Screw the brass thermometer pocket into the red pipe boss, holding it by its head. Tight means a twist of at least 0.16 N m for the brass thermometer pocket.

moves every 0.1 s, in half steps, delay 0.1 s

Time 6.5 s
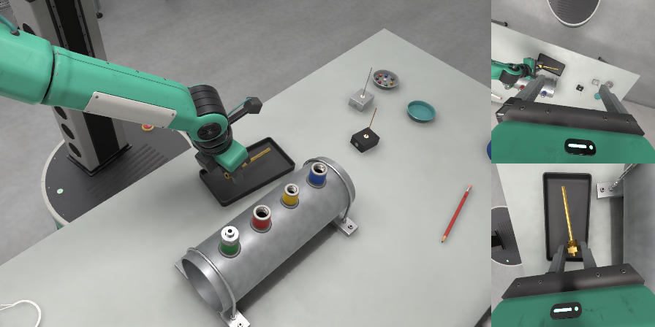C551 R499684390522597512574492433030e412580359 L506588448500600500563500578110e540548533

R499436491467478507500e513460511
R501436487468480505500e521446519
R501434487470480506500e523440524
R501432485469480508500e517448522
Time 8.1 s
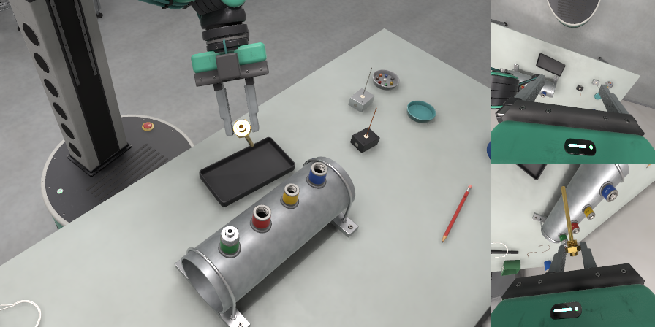C551 R503635372521575438597478507030e418549371 L506588447500600500563500578110e540548533

R512464462468480505500e498508495
R514470458468478505500e497514490
R514474458468480505500e497516490
R515480456468480505500e497518490
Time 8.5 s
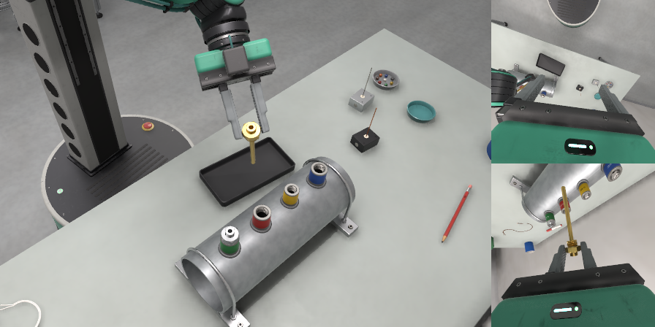C551 R507628362530558425595488528030e416550369 L506588448500600500563500578110e540548533

R517484455470480506500e493526485
R516488459474482505500e495524485
R511494466480486503500
R508498473487490501500
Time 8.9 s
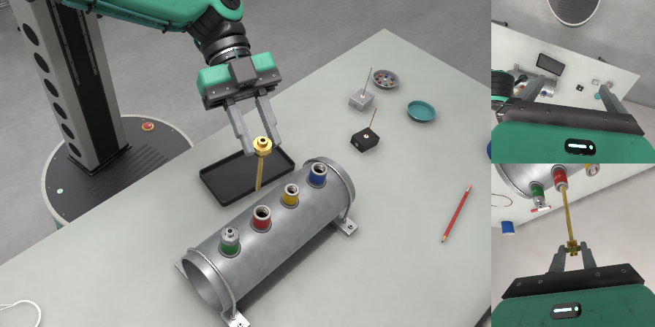C551 R511626353538545419591498542030e415554367 L506588447500600500563500578110e540548533

R506500479493496502500
R504500484496498500500
R503498493
hold
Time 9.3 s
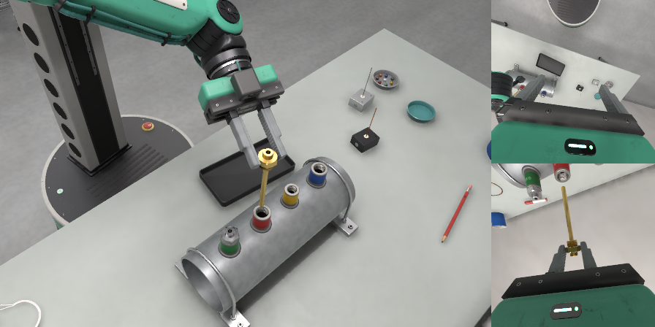C551 R512626349540542418590501544030e415555366 L506588448500600500563500578110e540548533

R497498501
hold
hold
R501504503
R501514503
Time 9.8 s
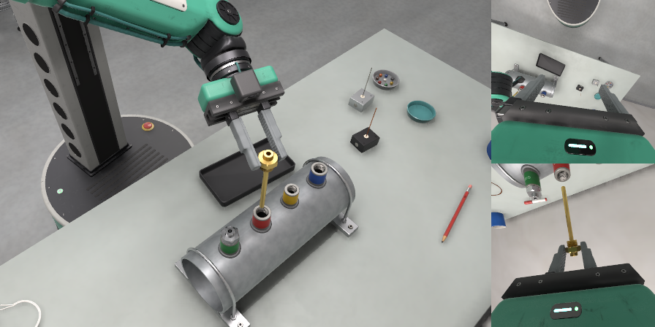C551 R512627349540542418590500544030e415555366 L506588448500600500563500578110e540548533

R500536504
R499554504
R499562502
R497564501
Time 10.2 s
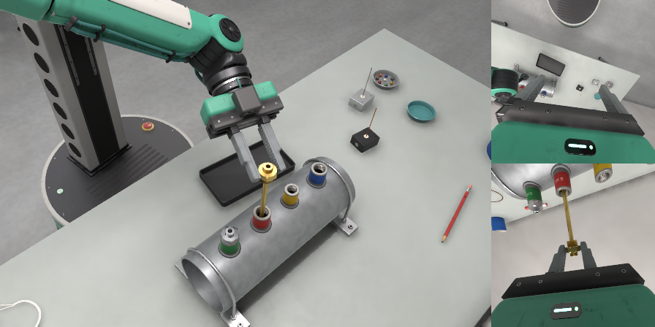C551 R513637349540542418590500544030e418561366 L506588448500600500563500578110e540548533

R497564501
R497560501
R499552502
R497542503
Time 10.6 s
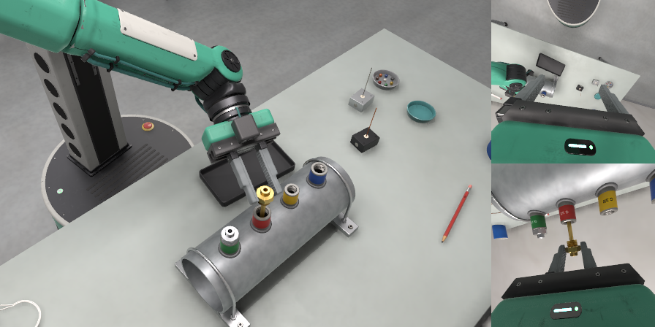C551 R513651349540542418590500544030e422570366 L506588448500600500563500578110e540548533

R497530503
R497520501
R499512502
R499506502
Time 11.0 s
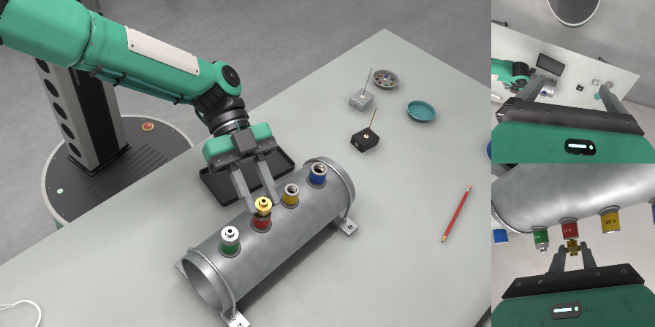C551 R512656349540542418590500544030e424573366 L506588448500600500563500578110e540548533

hold
R499500502
hold
hold
R499498502
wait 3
R499498502500500500518
hold
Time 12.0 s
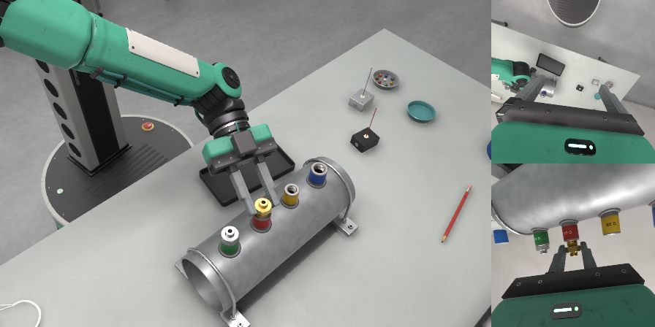C551 R512656349540542418590500544030e424574366 L506588448500600500563500578110e540548533

hold
hold
R497498501502500501500
R497498501509500504500
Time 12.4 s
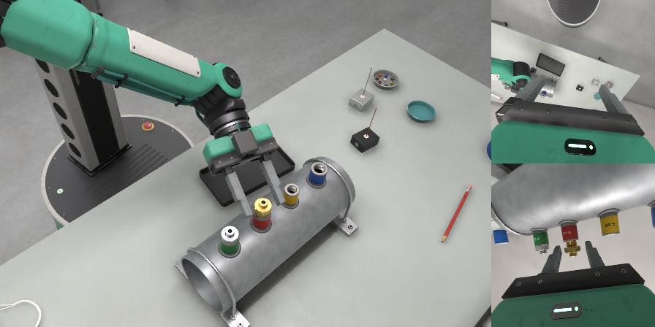C551 R513656349540542418590500544048e424574366 L506588448500600500563500578110e540548533

R497500501518500509500
R497500501527500514500
R497498501532500517500e470504482
R497498501534500517500e469516480
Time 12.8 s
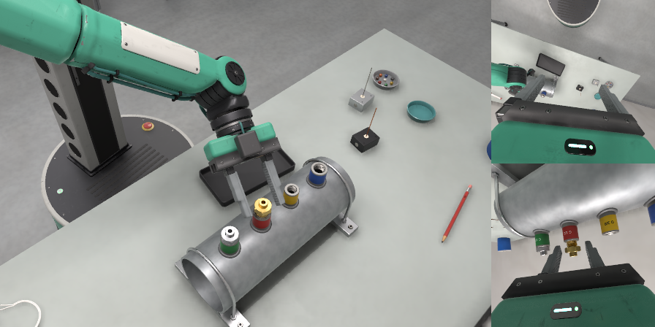C551 R513657349535560428590501544048e419572363 L506588448500600500563500578110e540548533

R496500500534500517500
R497498503535500515500
R499496504533500515500
R499496504532500517500
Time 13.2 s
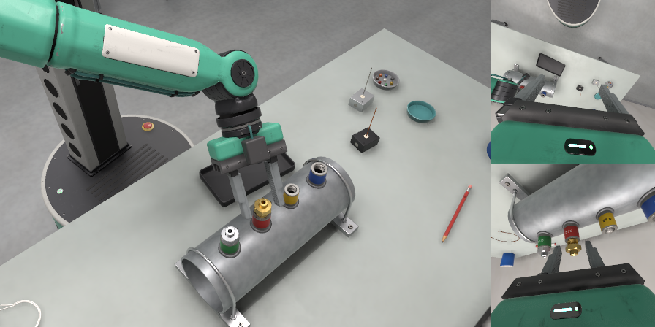C551 R512657349527580446590500544048e415572361 L506588448500600500563500578110e540548533

R499498504534500517500
R497498503534500517500
R497498503532500517500
R497496503532500517500
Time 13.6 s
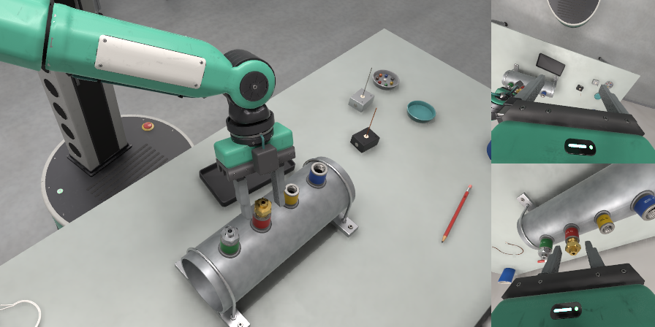C551 R512657350517592465590501544048e415574361 L506588448500600500563500578110e540548533

R499498504535500515500
R499498504535500515500
R497496503530500516500
R497496503523500513500
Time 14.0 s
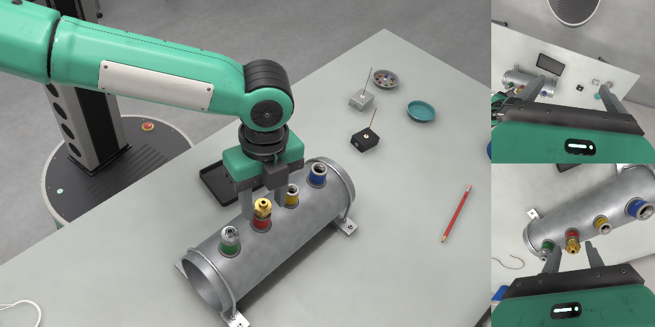C551 R512657350505599489590500544048e417578361 L506588448500600500563500578110e540548533

R499498504516500508500
R499498504509500504500
hold
hold
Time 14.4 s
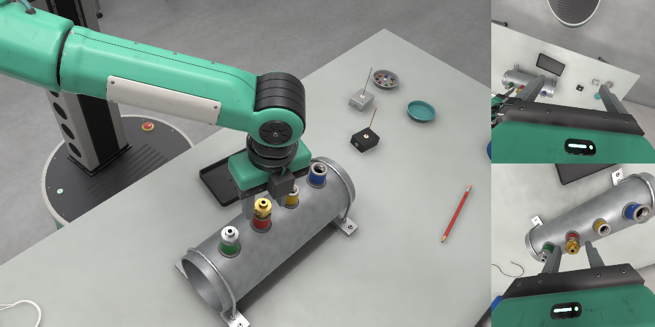C551 R512656350500600500590500545048e421582363 L506588448500600500563500578110e540548533

hold
R497498501500516500500
R495498502500536500500
R495498502500564500500
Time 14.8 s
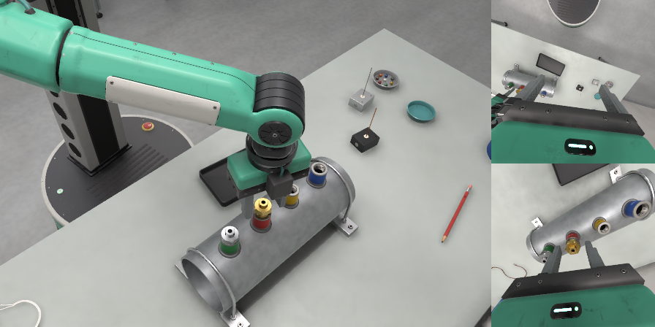C551 R512656350500600500594500533048e420581363 L506588448500600500563500578110e540548533

R497498501500582500500e510496506
R499498502500558500500
hold
hold
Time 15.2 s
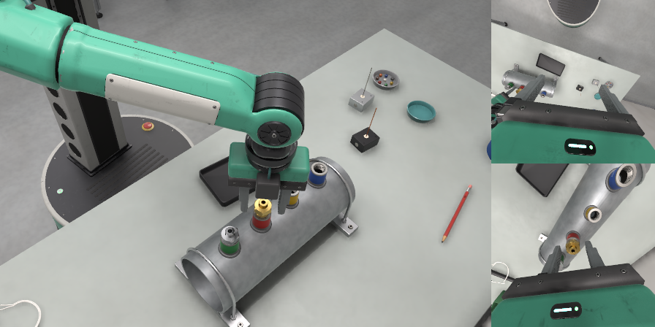C551 R512656350500600500600500493048e421580363 L506588448500600500563500578110e540548533

R497498501498500499472
hold
R497498501500500500500
hold
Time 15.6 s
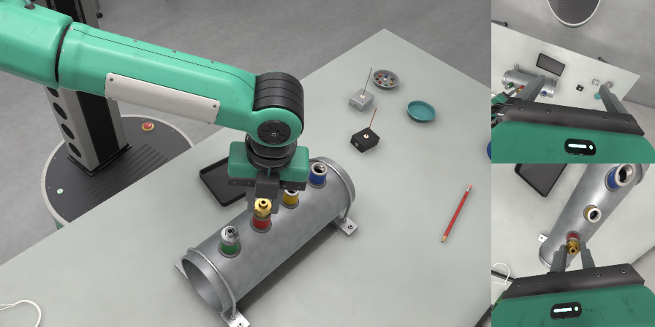C551 R512656350500600500600500493027e421580363 L506588448500600500563500578110e540548533

R497498501500508500500
R497498501500546500500
R497498501500588500490
R497498501500608500500
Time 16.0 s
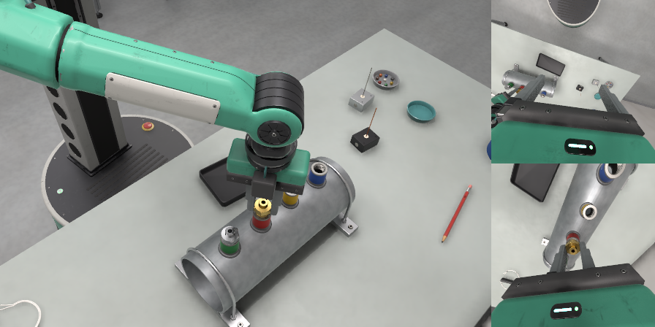C551 R512656350500600500595500470026e421580363 L506588448500600500563500578110e540548533

R497498501500612500500e512488509
R499498502500612500500
R499498502500612500500
R499498502500614500500
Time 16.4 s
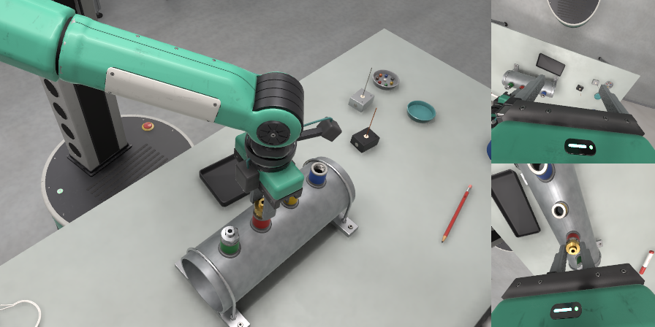C551 R511656351500600500533500406026e422577364 L506588448500600500563500578110e540548533

R497498501500614500500
R498498499498612499500
R498498499500612500500
R498498499500612500500e515488510
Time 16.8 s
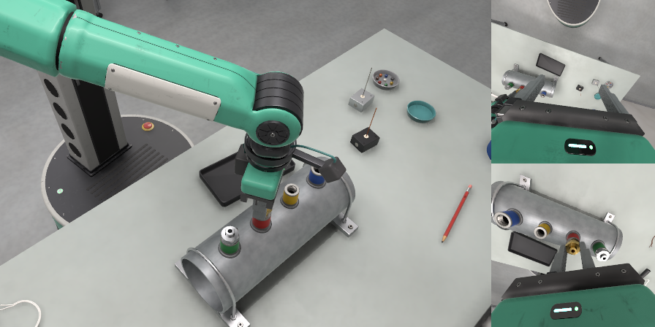C551 R511657351500600500452500412026e422575365 L506588448500600500563500578110e540549533

R498498499497612501500
R498500499497614501500
R498500499499612502500
R498498499499614502500e509506505
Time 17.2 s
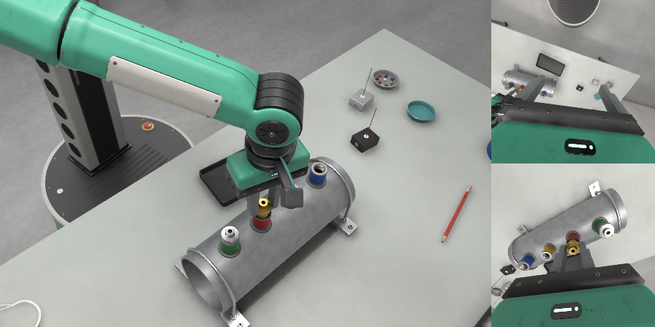C551 R512657351500600500405500467026e423572366 L506588448500600500563500578110e540548533

R496498499497612501500
R496498499497614501500
R496498499499612502500e507508503
R496498499499614502500
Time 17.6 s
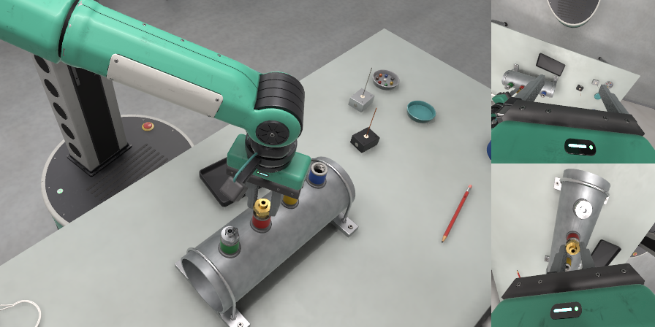C551 R512657351500600500418500557026e424571366 L506588448500600500563500578110e540548533

R496498499499606502500
R496498499499566502500
hold
hold
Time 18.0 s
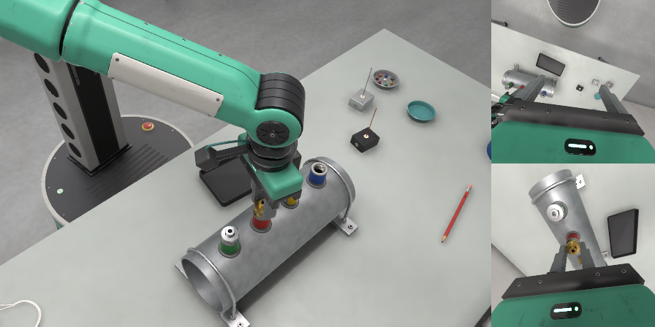C551 R512657351500600500456500590026e424570367 L506588448500600500563500578110e540548533

hold
R494498500499500502514
hold
hold
hold
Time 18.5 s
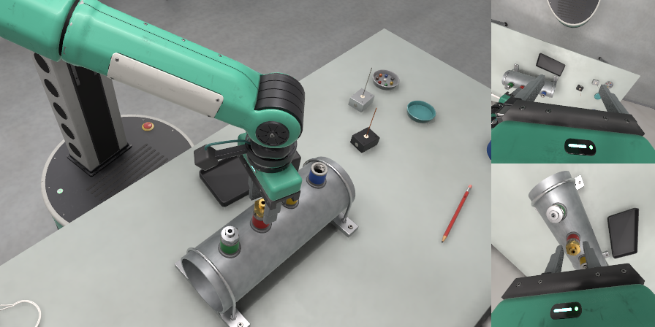C551 R511657350500600500456500590040e424570367 L506588447500600500563500578110e540548533

R499498502
R501498503
R500498504500474500500
R499498504501430498500
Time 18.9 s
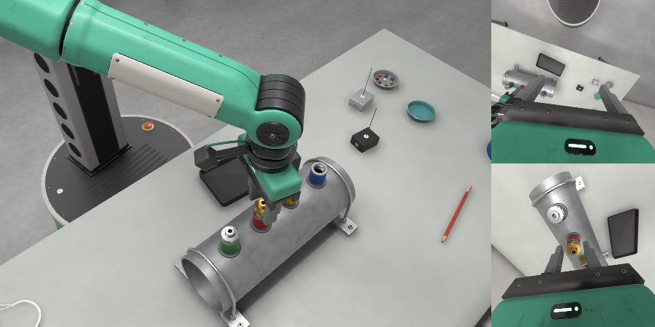C551 R512657350500600500454500589040e425571367 L506588448500600500563500578110e540548533

R497498501501398498500
R496498500500388500500
R497498501500388500500
R499498502500388500500
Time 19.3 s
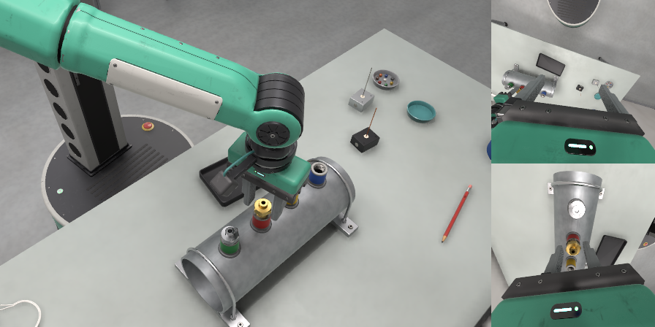C551 R512657350500600500411500545040e423573365 L506588448500600500563500578110e540548533

R499498502500388500500
R499498502500388500500
R497498501500388500500
R497498503500388500500
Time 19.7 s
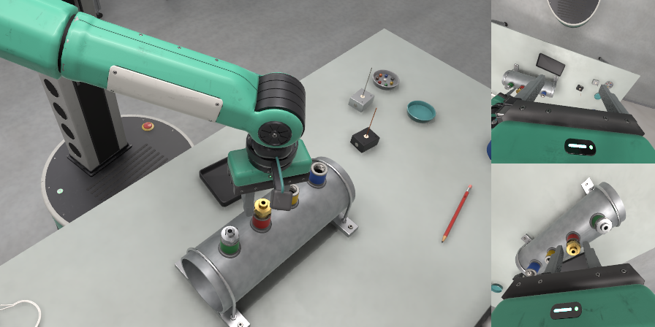C551 R512657350500600500411500454040e422577364 L506588448500600500563500578110e540548533

R497498503501388498500
R499498502500388500500
R499498502500388500500e509510504
R499498502500388500500
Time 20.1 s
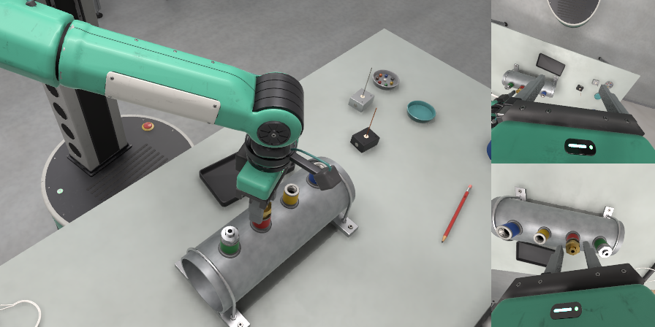C551 R512657350500600500474500403040e421579363 L506588447500600500563500578110e540548533

R499496502500386500500
R497498501500386500500
R497498501502386501500
R497498501502388501500
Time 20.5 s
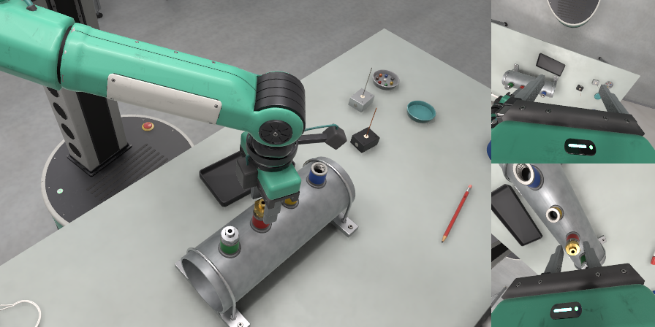C551 R512657351500600500555500416040e421582363 L506588448500600500563500578110e540548533

R497498501500388500500
R499498504500390500500e507510503
R499498504500412500500
R499498502500458500500
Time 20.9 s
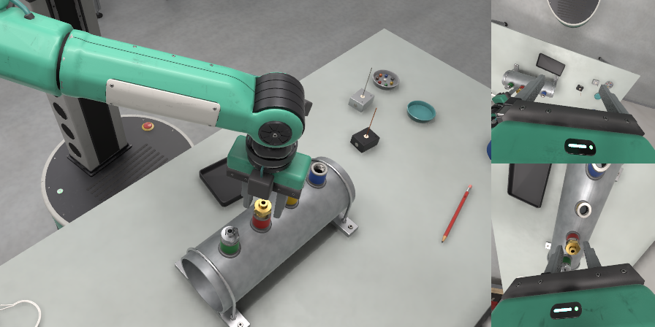C551 R512657351500600500598500483040e420583362 L506588447500600500563500578110e540548533

R497498501500488500500
hold
R497496501500502500480
hold
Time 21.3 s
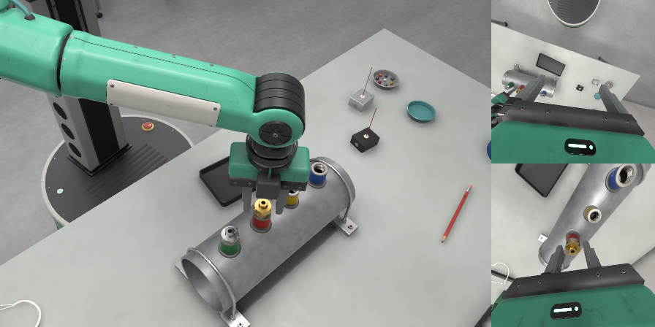C551 R512657351500600500600500494040e420583362 L506588448500600500563500578110e540548533

hold
hold
R499498502500524500500
R499498502500568500500
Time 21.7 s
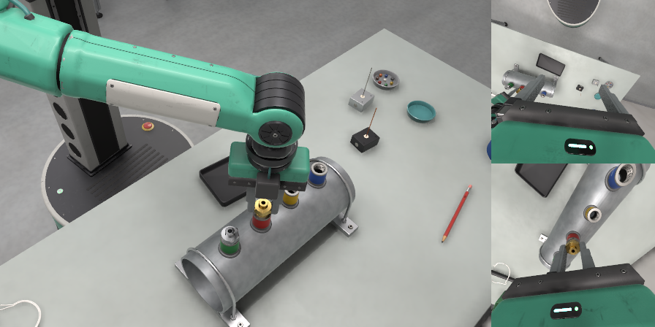C551 R512657350500600500600500491027e420583362 L506588448500600500563500578110e540548533

R499498502498600499490
R499498502498614499500e510492506
R499498502498614499500
R499498502498612499500
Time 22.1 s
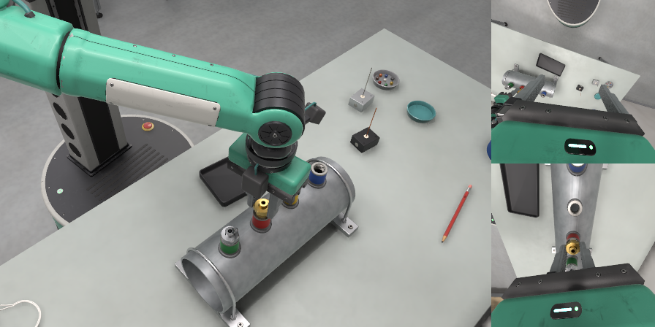C551 R512657350500600500575500434026e421582363 L506588447500600500563500578110e540548533

R499498502498612499500
R499498502498612499500e510492506
R499498502498612499500
R500498500498612499500
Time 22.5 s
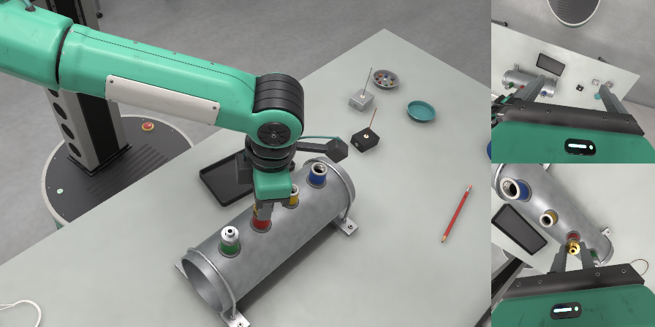C551 R511657351500600501492501400026e421580363 L506588448500600500563500578110e540548533

R500498500497614501500
R500500500497612501500
R500500500497614501500e514492509
R500500500497612501500
